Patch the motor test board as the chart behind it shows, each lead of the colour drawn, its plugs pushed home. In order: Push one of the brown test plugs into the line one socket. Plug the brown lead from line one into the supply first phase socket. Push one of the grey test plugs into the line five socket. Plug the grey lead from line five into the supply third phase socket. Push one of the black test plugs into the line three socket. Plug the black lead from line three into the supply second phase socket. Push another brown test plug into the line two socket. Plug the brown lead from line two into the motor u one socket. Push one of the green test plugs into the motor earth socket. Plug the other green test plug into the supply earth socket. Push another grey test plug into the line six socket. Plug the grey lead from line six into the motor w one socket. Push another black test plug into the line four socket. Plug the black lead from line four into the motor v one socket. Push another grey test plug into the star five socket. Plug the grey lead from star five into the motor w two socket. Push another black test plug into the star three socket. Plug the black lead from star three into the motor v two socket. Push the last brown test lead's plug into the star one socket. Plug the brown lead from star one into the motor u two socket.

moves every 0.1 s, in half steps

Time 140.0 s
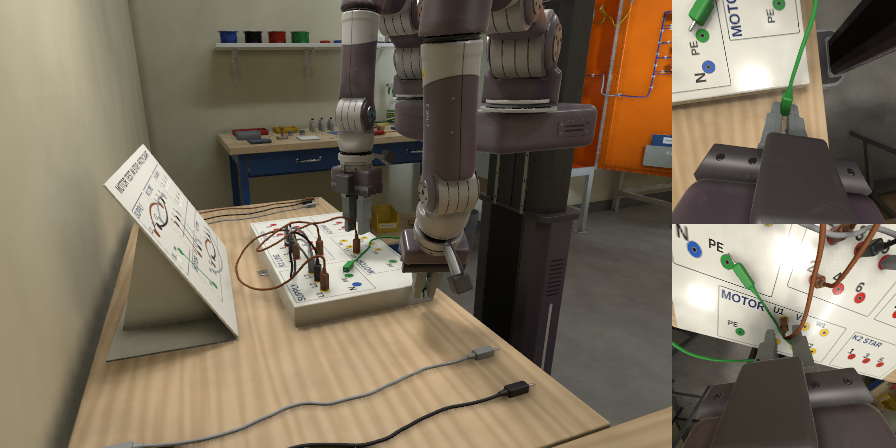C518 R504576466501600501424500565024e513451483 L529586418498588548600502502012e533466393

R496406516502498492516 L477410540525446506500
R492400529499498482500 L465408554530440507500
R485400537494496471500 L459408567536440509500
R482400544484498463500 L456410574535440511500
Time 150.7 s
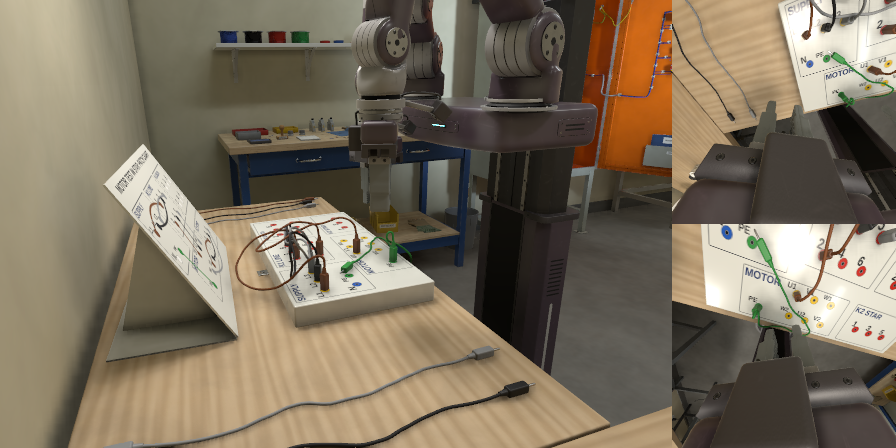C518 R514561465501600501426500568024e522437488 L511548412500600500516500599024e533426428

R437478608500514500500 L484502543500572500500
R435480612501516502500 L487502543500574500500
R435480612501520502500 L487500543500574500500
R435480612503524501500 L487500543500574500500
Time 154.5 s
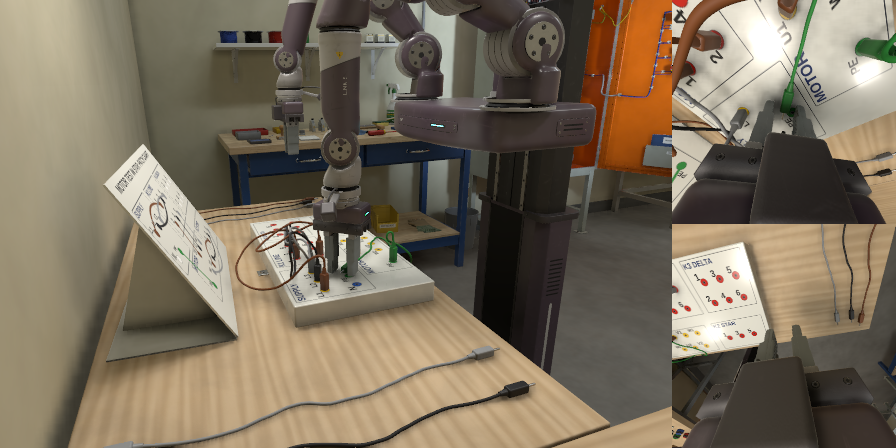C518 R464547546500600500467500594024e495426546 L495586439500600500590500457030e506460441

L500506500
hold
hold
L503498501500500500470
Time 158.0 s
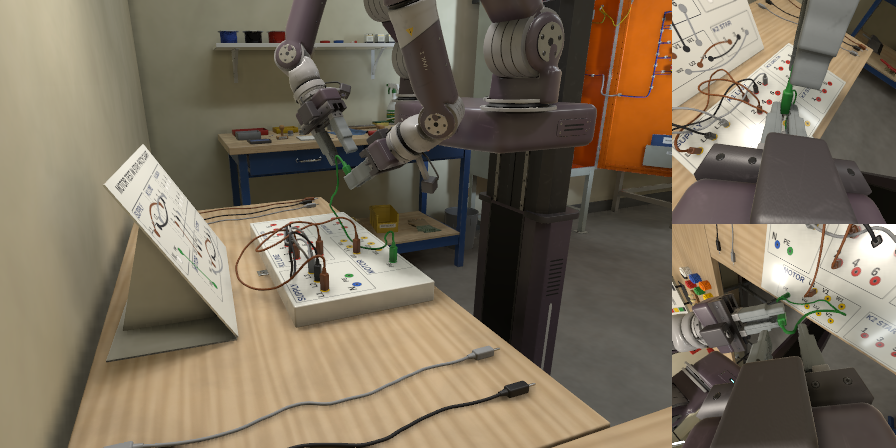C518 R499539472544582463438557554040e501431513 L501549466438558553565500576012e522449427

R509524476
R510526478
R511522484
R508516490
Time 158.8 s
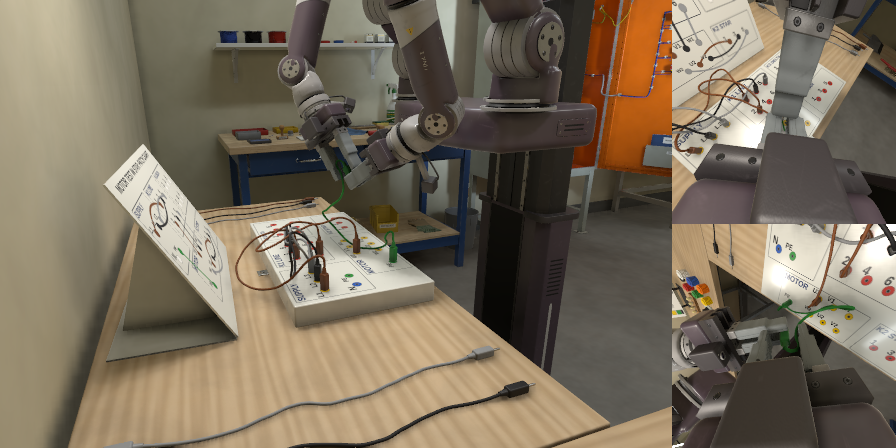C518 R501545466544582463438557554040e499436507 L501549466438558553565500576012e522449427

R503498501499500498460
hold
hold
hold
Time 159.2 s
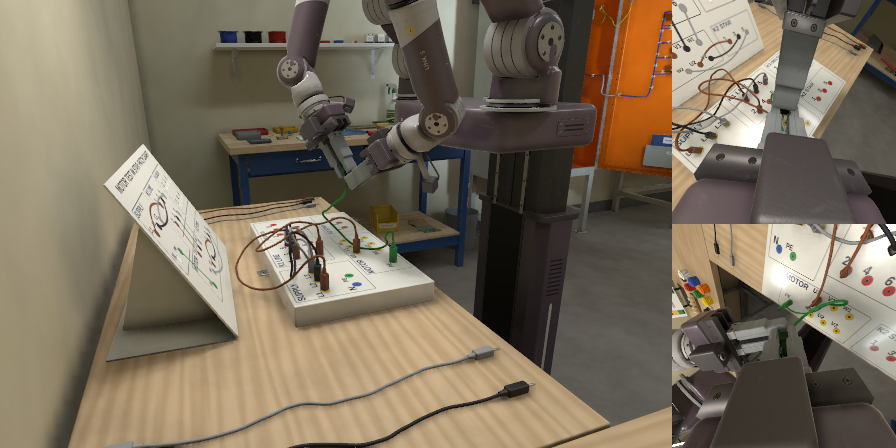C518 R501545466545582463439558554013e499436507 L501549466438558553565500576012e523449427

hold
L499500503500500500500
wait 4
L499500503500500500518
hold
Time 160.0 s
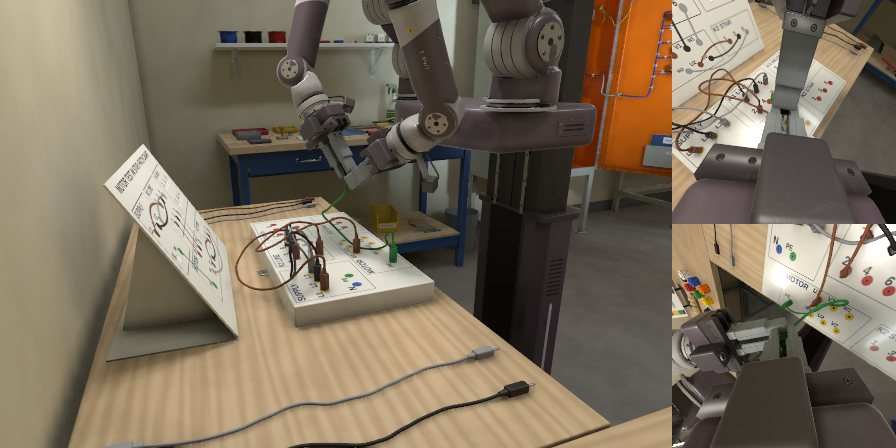C518 R501545466545582463439558554013e499436507 L501549466438558553565500576017e523449427

hold
R502498503501498502500
L506494499
L513488494
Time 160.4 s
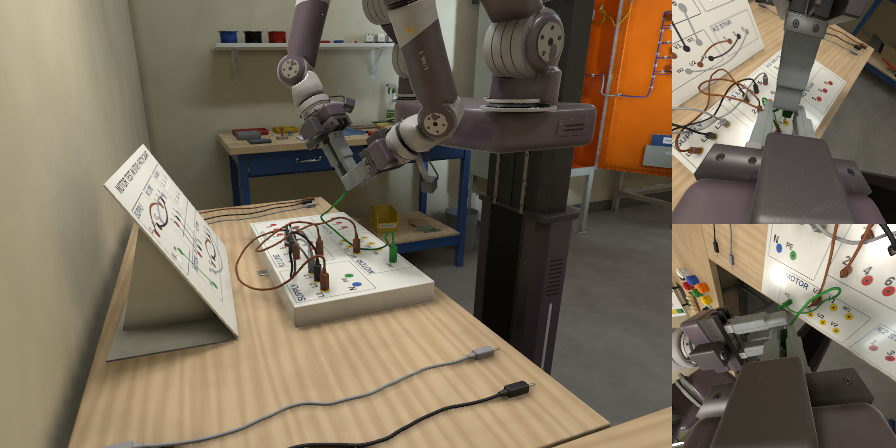C518 R501545466545582464438558553012e499436507 L501549466438558553565500576030e523449427

L521486478497498499500
L530486456494492494500
R502502496501500502500 L534494433487484487500
R503506489505498504500 L535508408478474479500e562454483
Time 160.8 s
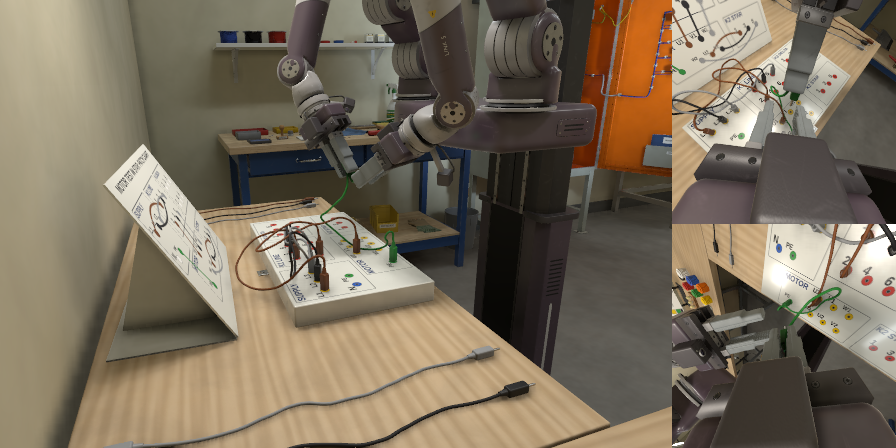C518 R501546466544582464438557554012e499436507 L507547457438563546560501580030e531443420

R501514474513494511500 L538524390471466471500e558458495
R500522458522490517500 L543534382469462465500e547466500
R497530441528492523500 L548540379472458461500
R495538430530494531500 L558542380477454458500
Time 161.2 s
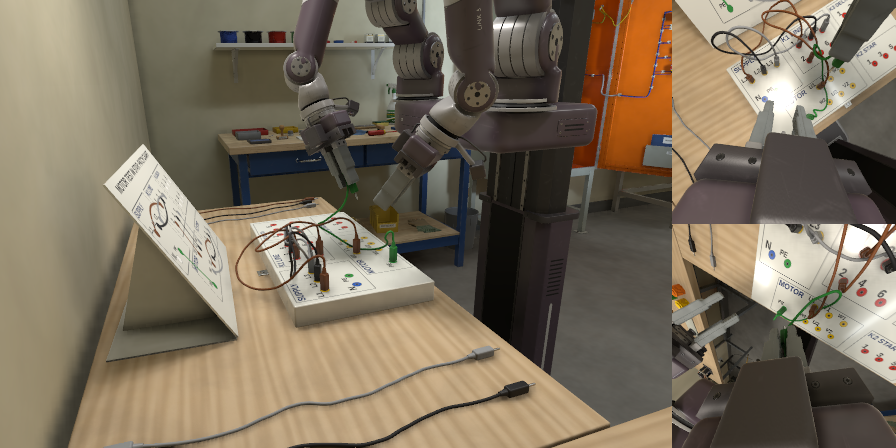C518 R501549460539589477431545556012e504439498 L514552436445581520542506591030e542437418

R495544426527498537500 L566538385483450457494
R494550429522502540500 L571536389488448458500
R494556440517506536500 L571536394492444460500
R495562454512508530500 L569536397499440463500
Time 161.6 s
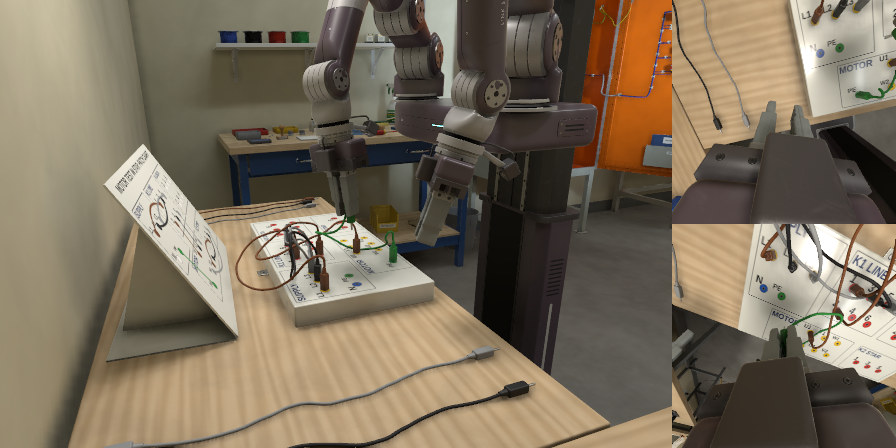C518 R499562443512599497423511562012e513450483 L529562409471596494505508600024e546437413

R497560469506506522500 L563544408504440467500
R499552482503504512500 L555556417510444470500
R499538494501502506500 L545566435513452476500
R501524502e500518493 L530570453513464483500e508574471
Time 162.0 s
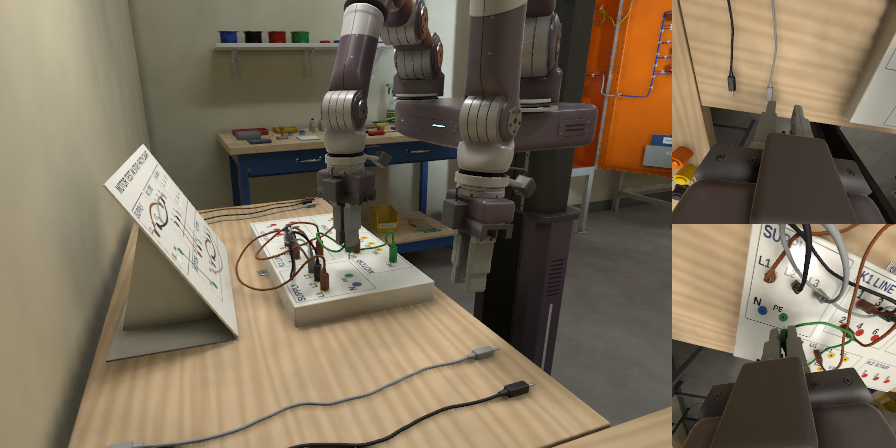C518 R499572438501600501424500565012e516460477 L540572393492599494471504596024e548447402

R502510503e501506497 L519562470509476488500e512570488
L512542481506486494500e509548492
R500500504e502502499 L507524489e506530494
hold
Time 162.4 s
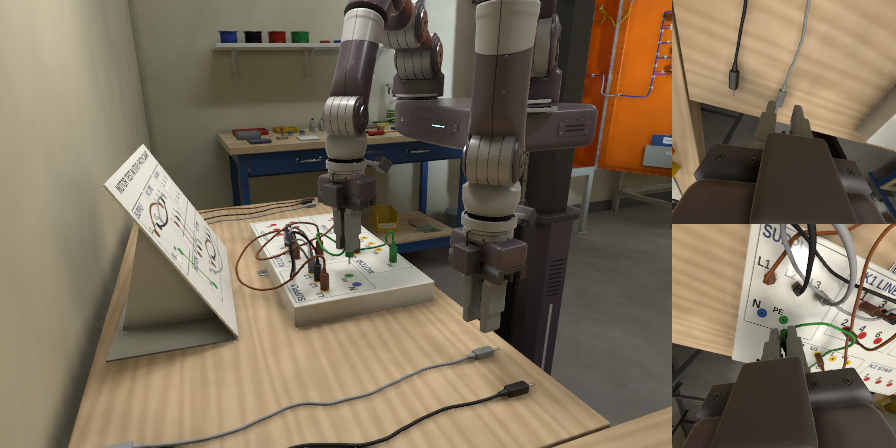C518 R499574438500600501424500565012e515461476 L544584386501600500457500590024e550458399

L502502499
hold
L501498502
hold
hold
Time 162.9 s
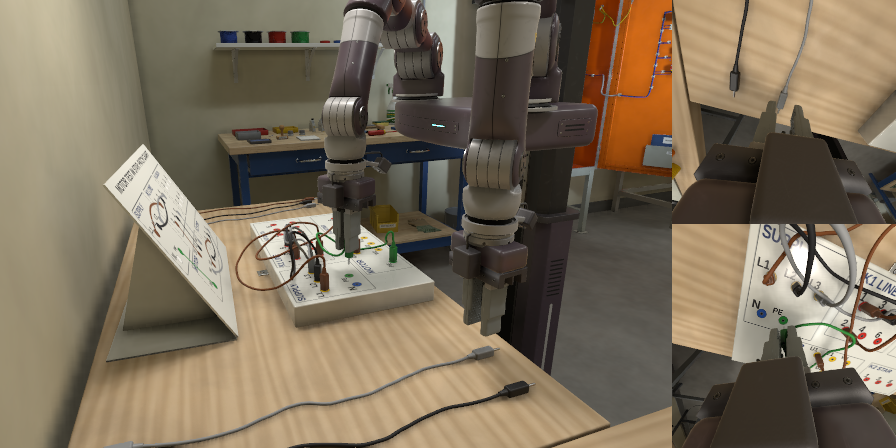C518 R498575438500600501424500565012e515461476 L544585386500600499457501590024e550459399

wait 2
R502498503 L499498503
R500498504 L500498504
L500498504
R500498504
hold
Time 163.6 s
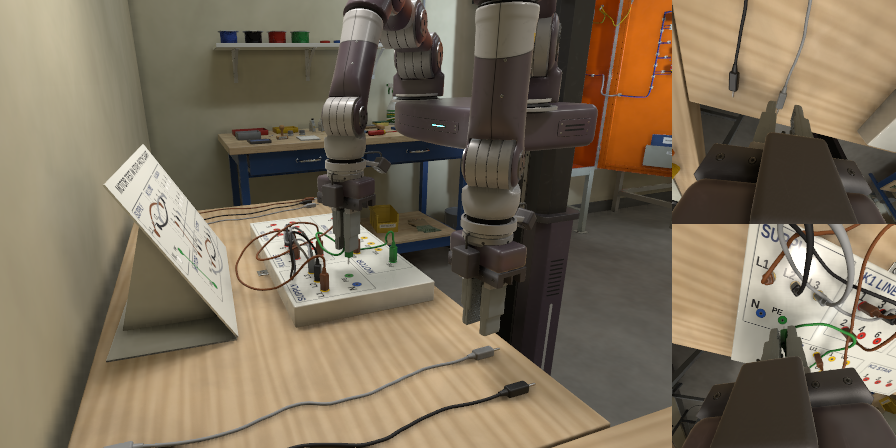C518 R498575438500600501424500565012e515461476 L544585386500600499457501590024e550459400

hold
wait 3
R501506497509500492500 L509506504500502500500
R501514495518502484500 L519516507500504500500
R500518496513502487500 L526530508500506500500
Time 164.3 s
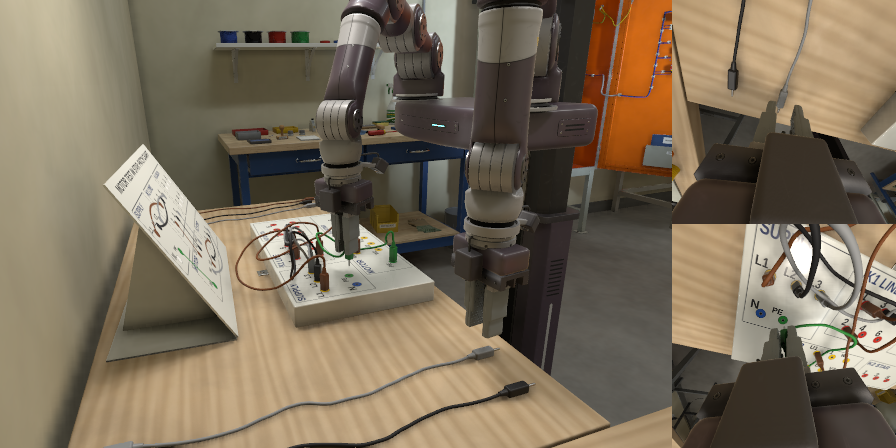C518 R498576438506600508424499565012e514466475 L546587387500600500458501591024e551461399

R502520499504500495500 L526538508500508500500
R500518500 L520538506500506500500
R501514502 L510534505
R499508503 L504526502
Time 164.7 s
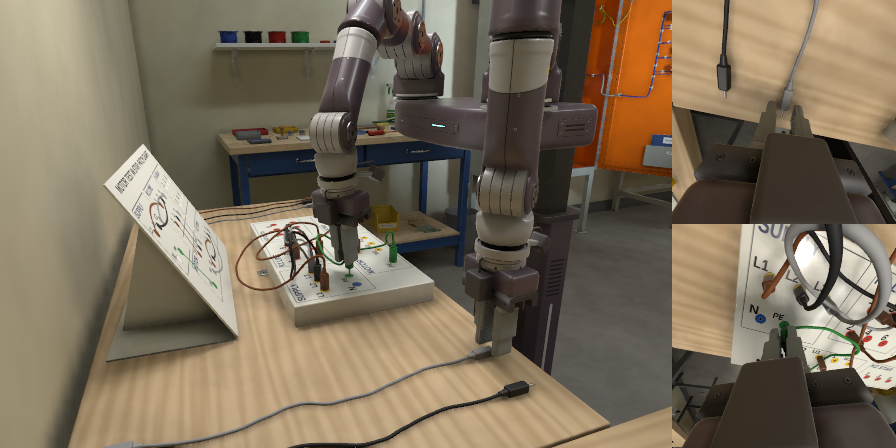C518 R498580437508599510424500565012e513471474 L550594387500600500462500592024e553469398

R499506503 L501516502
R502504503
hold
hold
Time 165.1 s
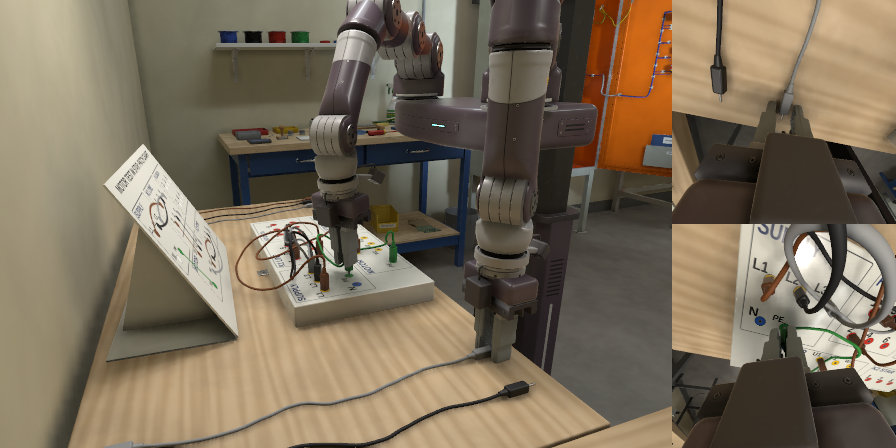C518 R498581437508599509424500565012e513472474 L550597388500600500462500592024e553471398

hold
hold
R502510503
R501520502
R501524502
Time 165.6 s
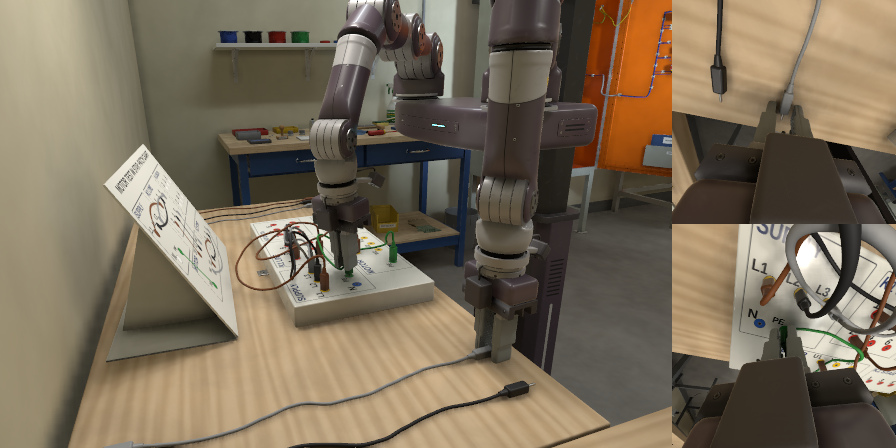C518 R498582437508599510424500565012e513474474 L550597388500600500462500592024e553471398

R501522502
R501518502
R501520502
hold
hold
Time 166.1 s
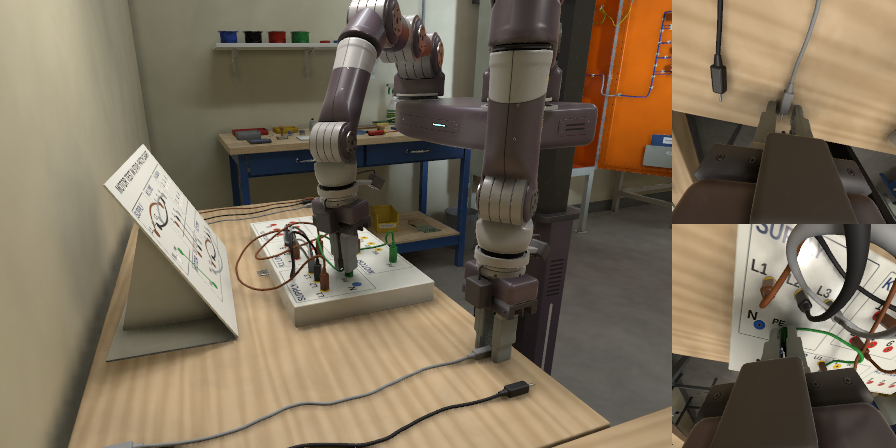C518 R498583437508599510424500565012e513475473 L550597388500600499462501592024e553471398

hold
R501508502 L500502500500500500476
R501500502
R501498502
R501496502
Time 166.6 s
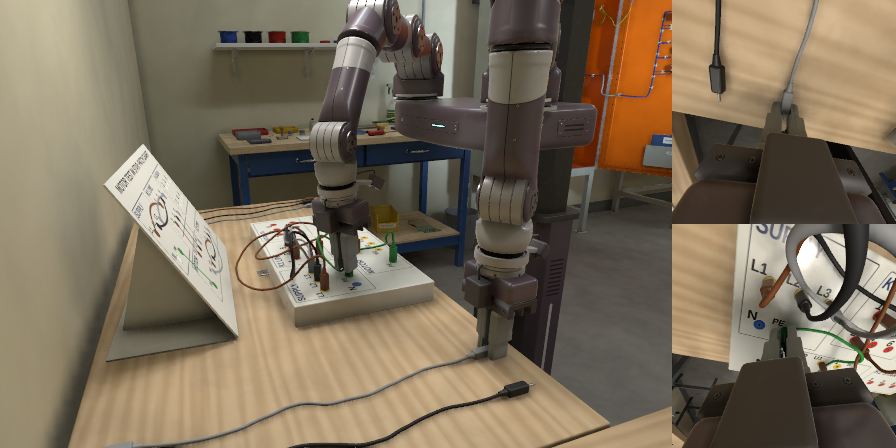C518 R498583437508599510424500565012e513475473 L550597388500600500462500592012e553470397

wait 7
R500494500
hold
hold
R500494500500500500512
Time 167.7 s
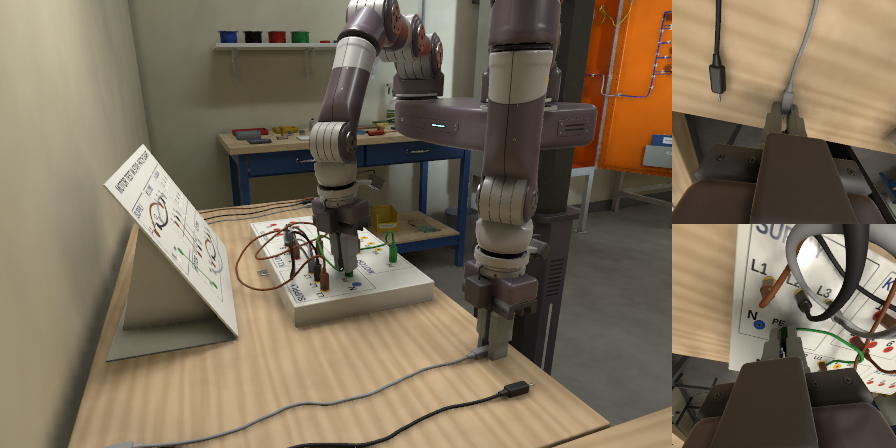C518 R498583437508599510424500565012e513474474 L550597388500600500462500592012e553470397

hold
hold
R502500503
R502496503 L500496500
R502490503 L500484500498502501500
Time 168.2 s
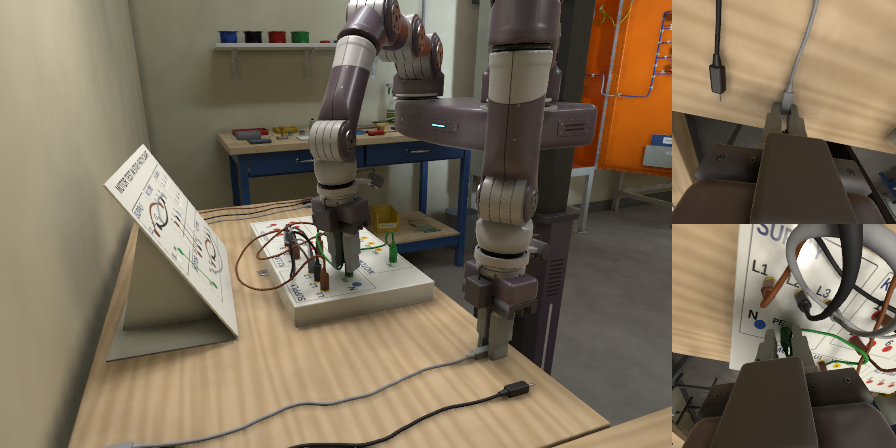C518 R498583436508599510424500565024e513474474 L550597388500600500462500592012e553470397

R502478503 L499464498495506503500
R502464503 L501440497494510509500
R502450503 L502420499490514518500
R502442503 L500406500489518528500
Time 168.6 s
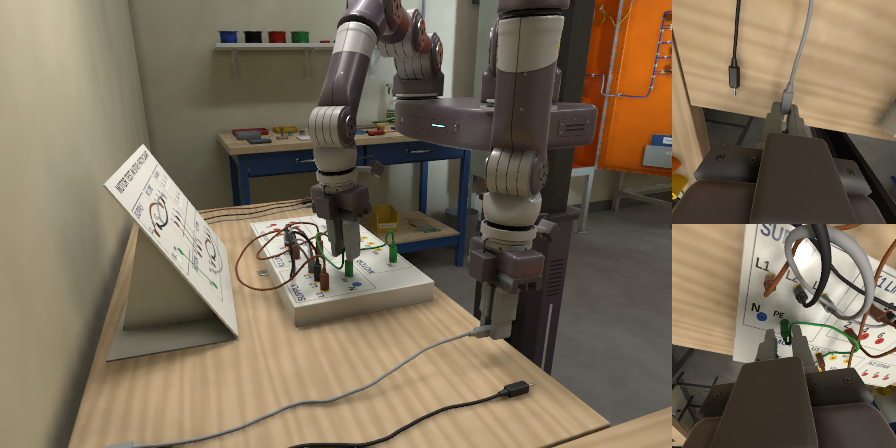C518 R498576437508599510424500565024e513468475 L549586387493600495468503595012e556459396

R501440506 L497398499489518540500
R502440511497500499500 L497394502492516549500
R502444522494500494516 L498390504496516554500
R502448534490500492500 L498388504497518556500
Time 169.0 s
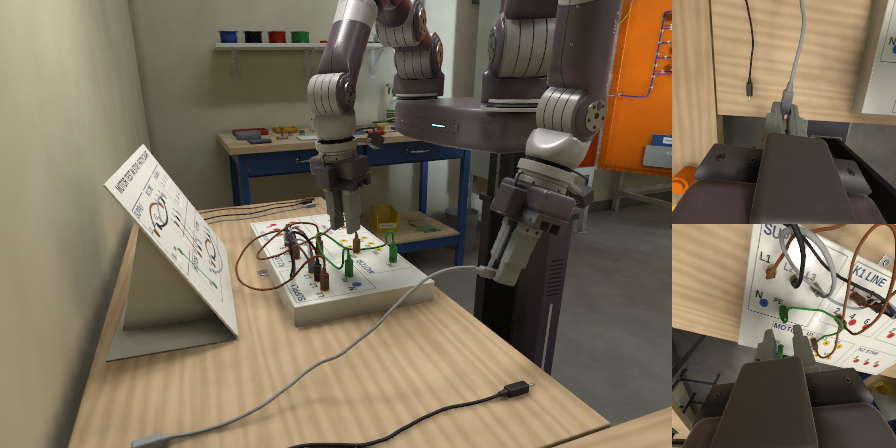C518 R498564438510599507424503565040e514457479 L549564386462592491479501598012e572441396

R499452545487502489500 L497386507498524555500
R500454554484502486500 L498386508501534551500
R500456558483500484500 L498394515502544541500
R500456558483500484500 L495410526501550532500
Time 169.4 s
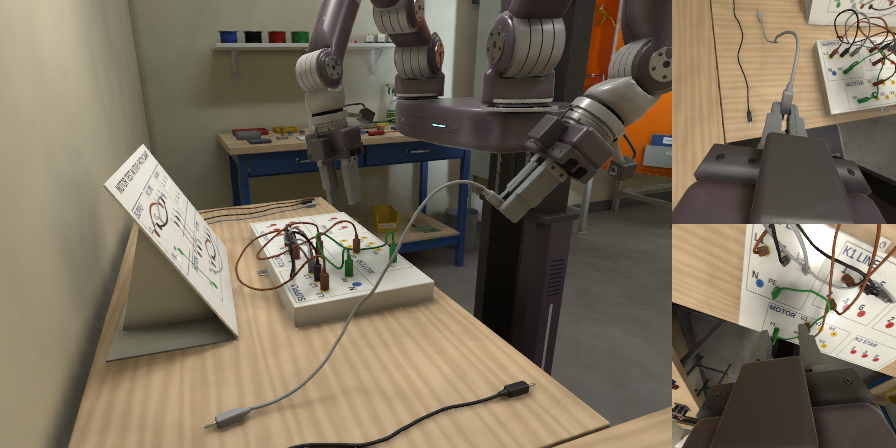C518 R498555447517598498426515565040e510443489 L549543387434575500498498600012e586431402

R499456559482502485500 L487436543501548521500
R499456559482502485500 L471466564503542512500
R499456559483500484500 L453494585502534508500
R500456558483500484500 L442512601501524506500
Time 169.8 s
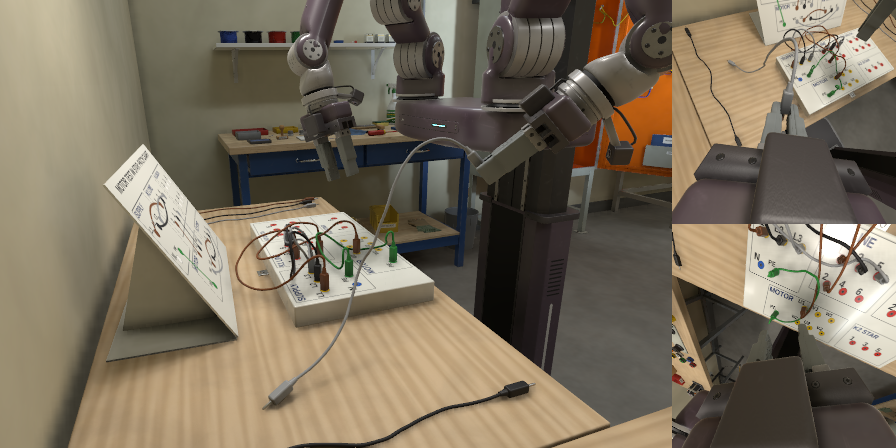C518 R498545460529594483429533562040e507433501 L543533399429566525532499595012e582428404

R500456558483502484500 L436522607503518505500
R500456558483502484500e494486532 L437524608502516503500e440524501
R500458558483500484500 L438526610502518503500e432530504
R501460556483500487500e495490531 L437526611502518503500e419534505
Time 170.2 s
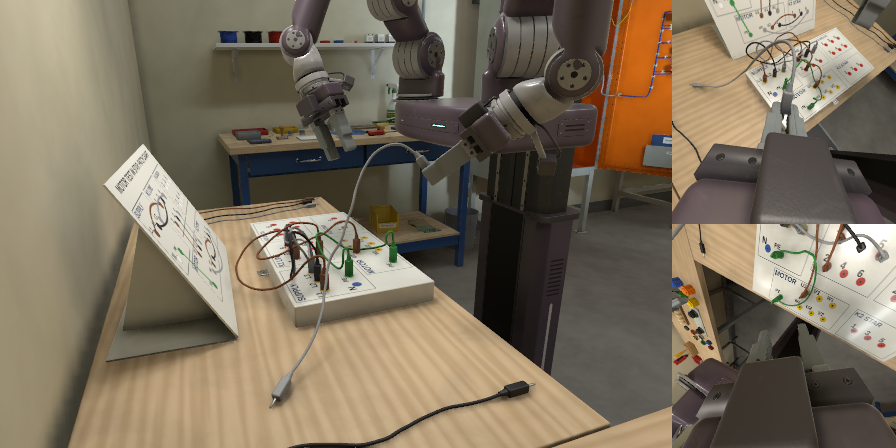C518 R498535472538588471434548558040e505427513 L529538422431563535545499590012e569432404

R503468543486500488500 L436524610503516505500
R501482525489500490500 L437524608501516506500
R502502508494500494500 L439526607500516504500
R504516491 L439526607502516503500
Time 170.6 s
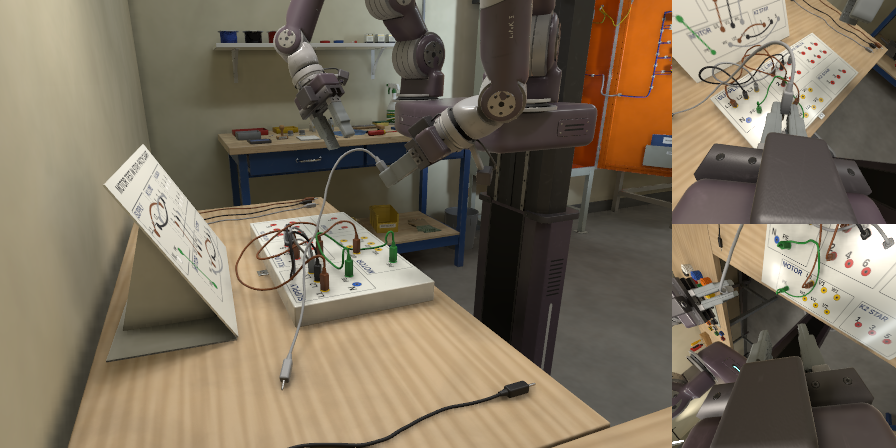C518 R498532478544582463438557554040e503425519 L514544444434561545555499583012e547441408

R505522481 L442524601502516503500
R506522480 L447522591500514504500
R507518484 L460516573500510504500
R504510491 L474508549502506503500
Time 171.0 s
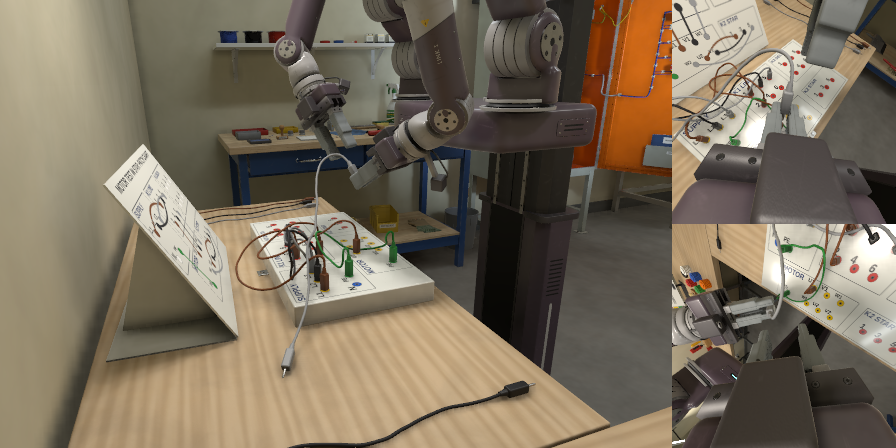C518 R498536473544582464438557554040e501429515 L503548463438559552564499577012e527447425

R502504496 L488504526501504502500
R503502498 L495502510
hold
hold
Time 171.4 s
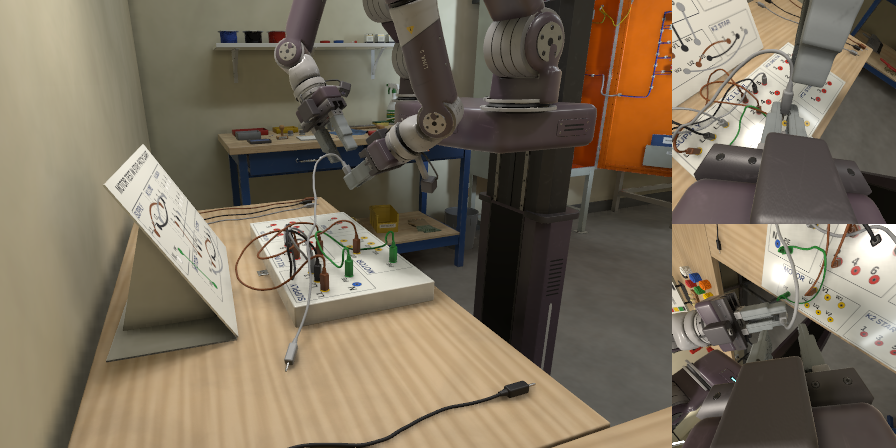C518 R499537473544582463438557554040e501429514 L501549466438558553565499576012e524448428

R501498502 L501498502
hold
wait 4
R503500501 L503498501
hold
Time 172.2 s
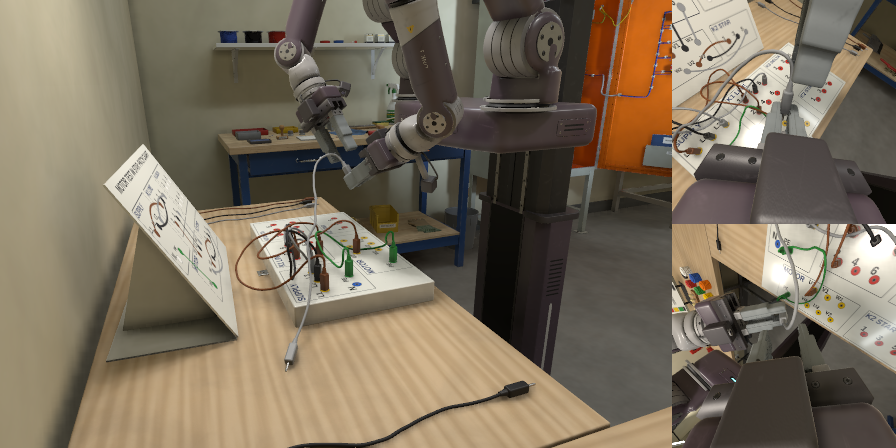C518 R499537473544582463438557554040e501429514 L501549466438558553565499576012e524448428

L503500501
R502500503
hold
R501500502
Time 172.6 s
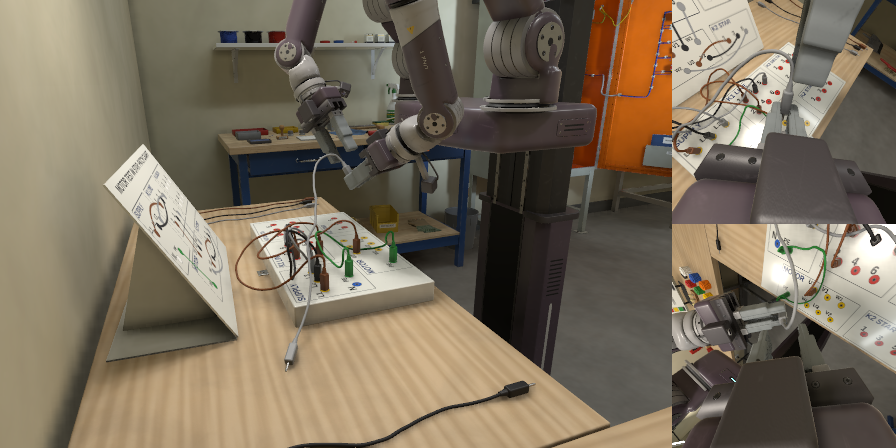C518 R499538473544582463438557554040e501430514 L501549466438558553565499576012e524449428

R502504496499500498500
R505510492
R506520487
R507528481
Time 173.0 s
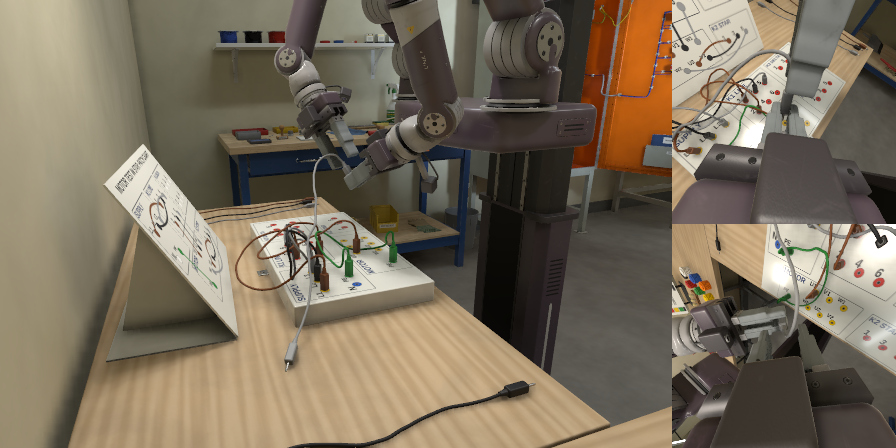C518 R499541470545581463439558554040e500432512 L501549466438558553565499576012e524449428

R509528480499500498500
R510522485
R506514491
R505508497
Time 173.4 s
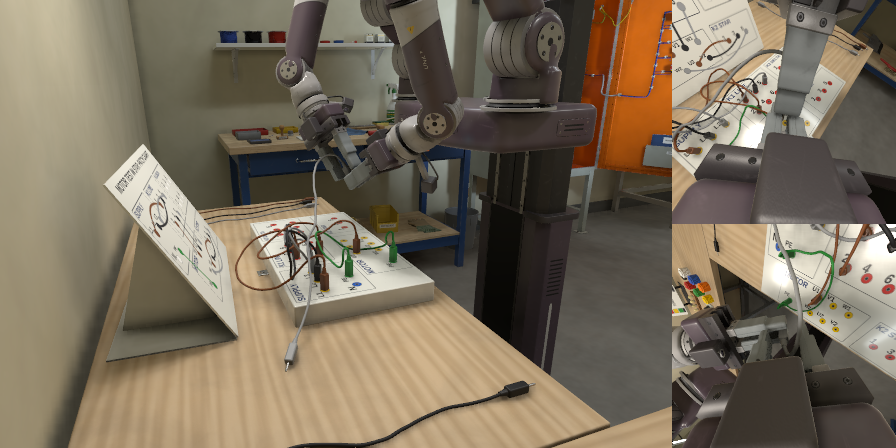C518 R501546467546581463439559554040e498436508 L501549466438558553565499576012e524449428

hold
R503500501
hold
R501498502500500500460
hold
